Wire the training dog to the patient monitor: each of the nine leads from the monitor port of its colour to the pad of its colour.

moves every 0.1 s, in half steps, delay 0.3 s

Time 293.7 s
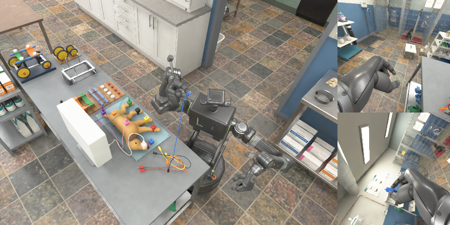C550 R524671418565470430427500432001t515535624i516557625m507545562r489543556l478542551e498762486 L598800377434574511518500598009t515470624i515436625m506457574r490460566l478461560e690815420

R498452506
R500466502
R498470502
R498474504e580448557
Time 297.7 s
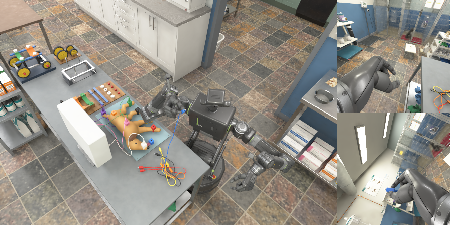C550 R521702419564469430426500432001t514535624i516557625m507545562r489543556l478542551e479785486 L598800377434574511518500598009t515470624i515436625m506457574r490460566l478461560e690815420

R500522504t504519493i504480492
Rt503512496i502488495
Rt503510497i499489496
Rt505510497
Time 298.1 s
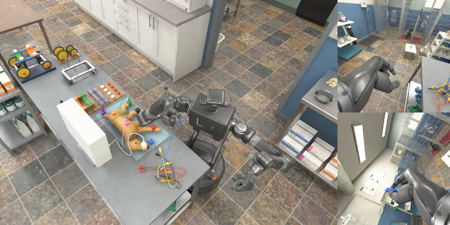C550 R520716419564469430426500432001t514535624i517557625m507545562r489543556l478542551e473799487 L598800377434574512518500598009t515470624i515436625m506457574r490460566l478461560e690815420

hold
hold
hold
Rt501510497
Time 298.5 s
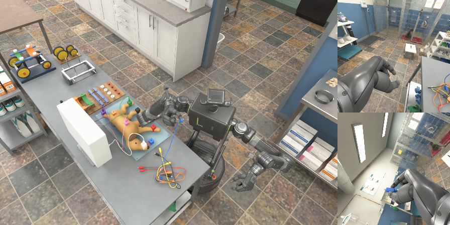C550 R520716419565469430427500432002t516535624i516558626m507545562r489543556l478542551e473799487 L598800377434574511518500598009t515470624i515436625m506457574r490460566l478461560e690815420

hold
hold
hold
R494512504
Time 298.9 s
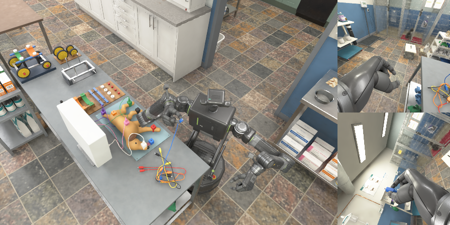C550 R520716419565469430427500432002t517535624i516558625m507545562r489543556l478542551e473799487 L598800377434574511518500598009t515470624i515436625m506457574r490460566l478461560e690815420

R490526505502500500500t500511497
R480540505506504502500
R470546508510510501500
R459554513516516503500
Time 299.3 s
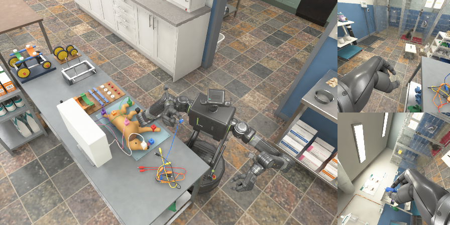C550 R520718419565470430426500432002t516535624i516558625m507545562r489543556l478542551e473800487 L598800377434574511518500598009t515470624i515436625m506457574r490460566l478461560e690815420

R455556513518518505500
R469538510514512503500t501512496i502487495
R486516505506506502500t501511497i502488496
hold
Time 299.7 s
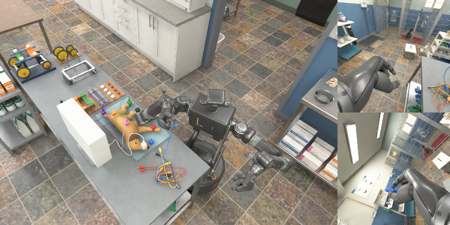C550 R513728420559477423421504438002t515535624i516558625m507545562r489543556l478542551e469805492 L598800377434574512518500598009t515470624i515436625m506457574r490460566l478461560e690815420

hold
hold
hold
hold
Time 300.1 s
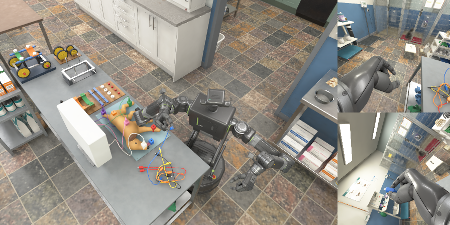C550 R510732420556481420419506442002t515534624i516557626m507545562r489543556l478542551e467806495 L598800377434574511518500598009t515470624i515436625m506457574r490460566l478461560e690815420

R500496506
hold
hold
hold
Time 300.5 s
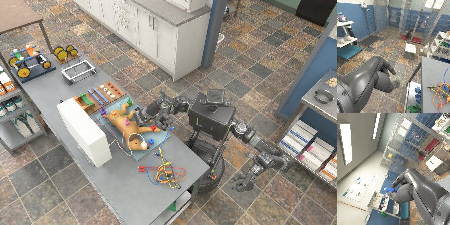C550 R510732420556481420419506442002t515534624i516557626m507545562r489543556l478542551e467806495 L598800377434574511518500598009t515470624i515436625m506457574r490460566l478461560e690815420

hold
hold
hold
hold
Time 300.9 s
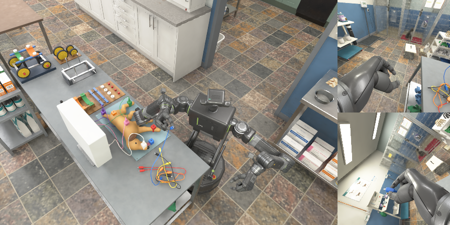C550 R510732420556481420419506442002t515534624i516557626m507545562r489543556l478542551e467805495 L598800377434574511518500598009t515470624i515436625m506457574r490460566l478461560e690815420

B501504493
B502512478
B504522459
B506530445
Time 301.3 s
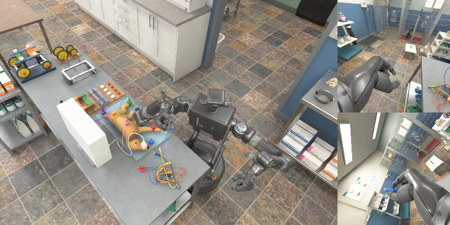C550 R510732420556481420419506442002t515534624i516557626m507545562r489543556l478542551e467805495 L598800377434574511518500598009t515470624i515436625m506457574r490460566l478461560e690815420

B508535438
B508535437
B507532442
R498498506 B505525453
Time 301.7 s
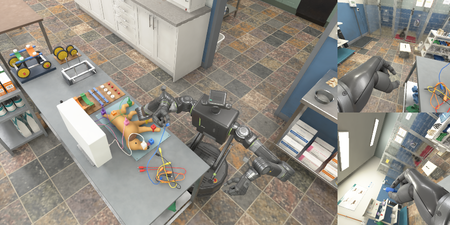C550 R505732426545480413412506453002t515534625i516557626m507545562r489543556l478542551e471805503 L586800371436574520530501595009t515470624i515436625m506457574r490460566l478461560e685815405

B503517469
B502507486
hold
hold
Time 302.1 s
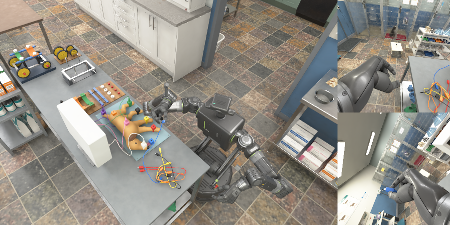C550 R501732430532481407406506466002t515534625i516557626m507545562r489543556l478542551e479805515 L573801365440574529544500590009t515470624i515436625m506457574r490460566l478461560e673815382

hold
hold
hold
hold
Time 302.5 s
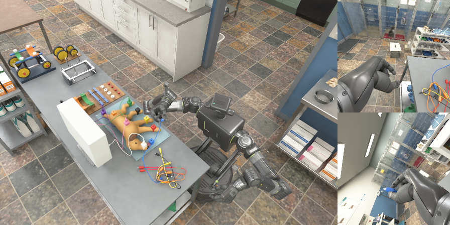C550 R499732433530480407405506469002t515534625i516557626m507545562r489543556l478542551e480805517 L570800366441575530546501589009t515470624i515436625m506457574r490460566l478461560e671815379

hold
hold
R500498504
hold
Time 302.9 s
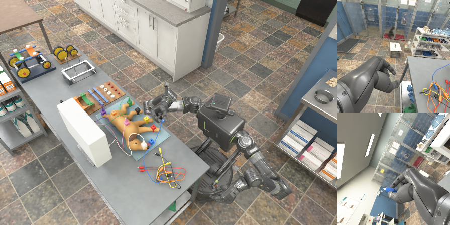C550 R500732432530481406405506469002t515534625i516557626m507545562r489543556l478542551e480805517 L570800365441574531546500589009t515470624i515436625m506457574r490460566l478461560e672815379

hold
R477528516510510499500
R454558527522522497500
R438576536528528496500
R438576536528528496500t500512496i502487495
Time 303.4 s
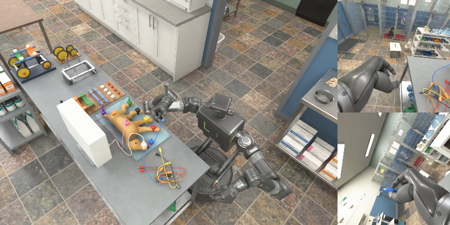C550 R500732432529481406405506469002t515534625i516557626m507545562r489543556l478542551e480805517 L570800365441574531546500589009t515470624i515436625m506457574r490460566l478461560e671815379

R438578532528528496500t500515495i502485494
R438576532528528496500t501517494i502482493
R438576532530528496500t503520492i503480491
R438574532530526496500t504522491i504478490
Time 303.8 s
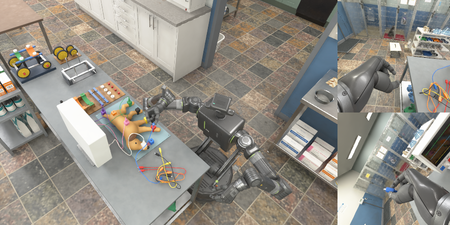C550 R487748438511498401401512489002t514535624i517557625m507545562r489543556l478542551e479808526 L570800365441574531546500589009t515470624i515436625m506457574r490460566l478461560e671815379

R440574530528526496500t504524490i505476488
R438576530528528498500t504521492i504479490
R440576530528528498500t503513496i501486495
R438576530528528496500t503510497i502490496
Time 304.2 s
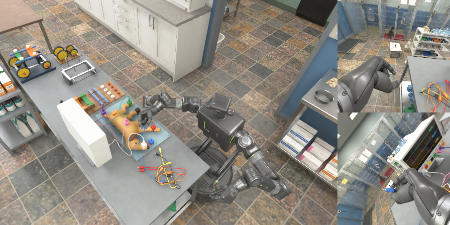C550 R475762443495516401401515508001t514535624i517557625m507545562r489543556l478542551e478810534 L570800365441574531546500589009t515470624i515436625m506457574r490460566l478461560e671815379

R438576530528528496500i502489496
R440574528528528496500
R440576526528528496500
R437578524530528496500e501498508
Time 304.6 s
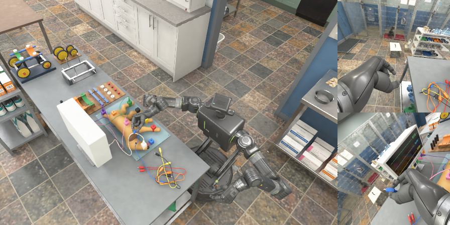C550 R460781450475536410406513531002t514535624i516557625m507545562r489543556l478542551e478812540 L570800365441574530546500589009t515470624i515436625m506457574r490460566l478461560e671815379

R439578520528528496500e501486508
R437578516528528496500e500482500
R438582506528528496500e499478486
R440582496528528496500e500468468
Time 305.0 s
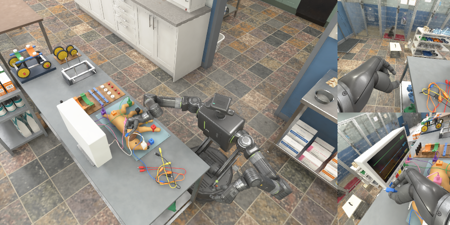C550 R447797455460554426414507551002t515534624i516557625m507545562r489543556l478542551e478814542 L570800365441574530546500589009t515470624i515436625m506457574r490460566l478461560e671815379

R443582484528528496500t502514495i502487495e499468452
R448578475526524496500t502516495i502484494e500470438
R460564475518516499500t502519493i503482492e501488446
R473542480t503521492i504479491e502498466
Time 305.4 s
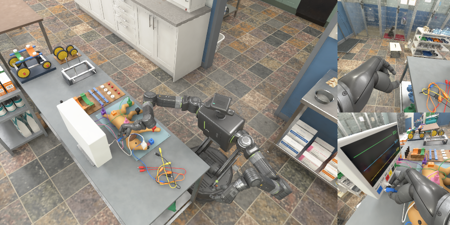C550 R436813456451566443424499565002t515534624i516557625m507545562r489543556l478542551e478809540 L570800365441574530546500589009t515470624i515436625m506457574r490460566l478461560e671815379

R485526489t504523491i505477490
R492514495t503516495i503484494
R496506498t502511497i502490497
Ri502490496
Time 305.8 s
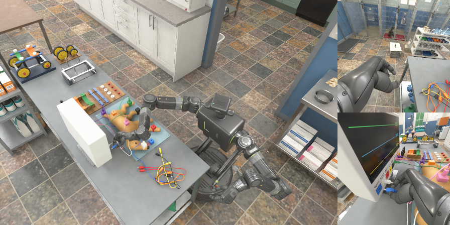C550 R426827451445573459432491573001t514535624i516557625m507545562r489543556l478542551e478806530 L570800365441574531546500589009t515470624i515436625m506457574r490460566l478461560e671815379

hold
hold
hold
hold
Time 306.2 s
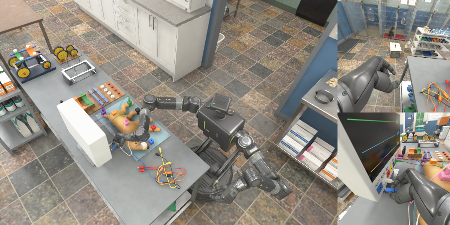C550 R425829451446573458432491573002t514534624i516557625m507545562r489543556l478542551e478807529 L570800365441574530546500589009t515470624i515436625m506457574r490460566l478461560e672815379

R498498494498510502500e503492478
R493498488496518504500e504486462
R493498486496514504500e504488466
R491498491e503494480
R492496495498502500500
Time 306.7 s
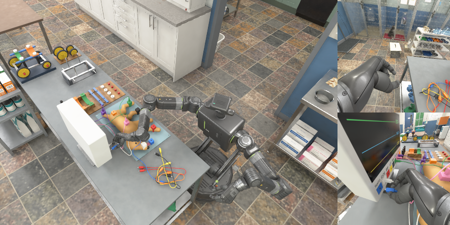C550 R425828451444572459434491574002t514535624i516557625m507545562r489543556l478542551e478806528 L570800365441574530546500589009t515470624i515436625m506457574r490460566l478461560e672815379

R492498497
R492500495
R492500493
Rt505514495i502487495
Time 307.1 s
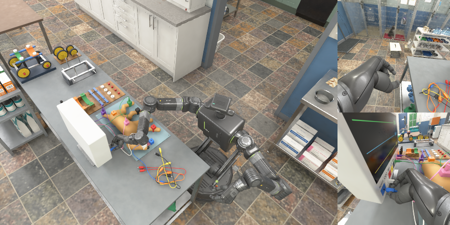C550 R423828448441571462439491579002t514535624i516557625m507545562r489543556l478542551e479804523 L570800365440574531546500589009t515470624i515436625m506457574r490460566l478461560e672815379

Rt505516494i502484494
Rt506518494i503481493
Rt506520492i504479491
R498500498t506522491i504477489
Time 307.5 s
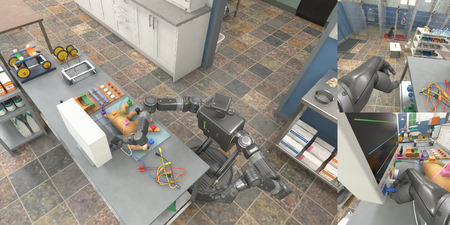C550 R422828447441571462439491579001t513535624i516558625m507545562r489543556l478542551e479804522 L570800365441574530546500589009t515470624i515436625m506457574r490460566l478461560e671815379

R496500496t507525489i505474487
R493500492t507525489
R493502488t505525489
R493502486
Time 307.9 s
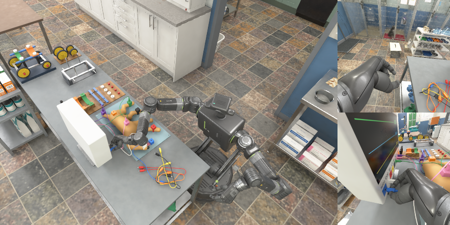C550 R422828447441571462439491579000t513536623i517557625m507545562r489543556l478542551e479804522 L570800365441574530546500589009t515470624i515436625m506457574r490460566l478461560e671815379

R493504484
R493504484
R493506482
R495506482
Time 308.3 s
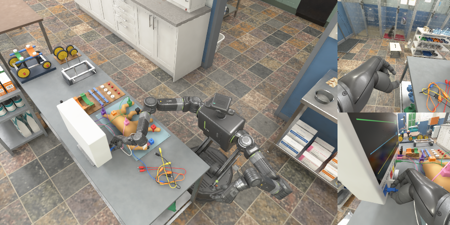C550 R422828446440571462440491579000t512537623i516558625m507545562r489543556l478542551e480804521 L570800365440574530546501589009t515470624i515436625m506457574r490460566l478461560e671815379

R493508484
hold
R491508489
R491506489
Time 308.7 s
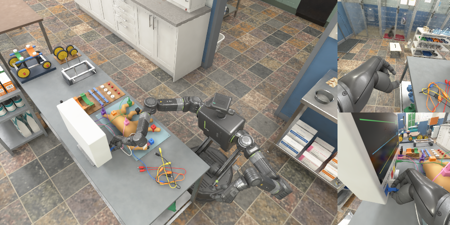C550 R421828446440571463440491580000t509539622i516559625m507545562r489543556l478542551e480804519 L571800366440574530546501589009t515470624i515436625m506457574r490460566l478461560e671815379

R491504489
R493502486
hold
R495506488
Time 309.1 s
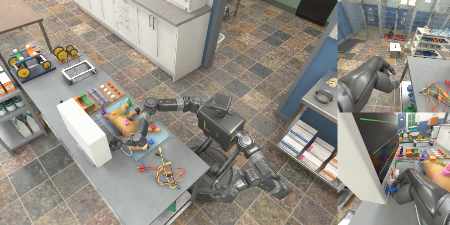C550 R421828445440571463440491580000t508539622i516559625m507545562r489543556l478542551e480805519 L571800366440574530546501589009t515470624i515436625m506457574r490460566l478461560e671815379

hold
hold
hold
R495508490
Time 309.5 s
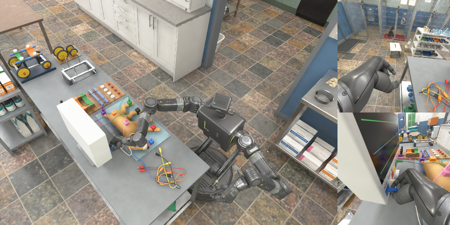C550 R421828445440571463440491580000t508539622i516559625m507545562r489543556l478542551e480804519 L571800366440574530546501589009t515470624i515436625m506457574r490460566l478461560e671815379

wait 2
R493506486
R491506485
R491504485
R491502485
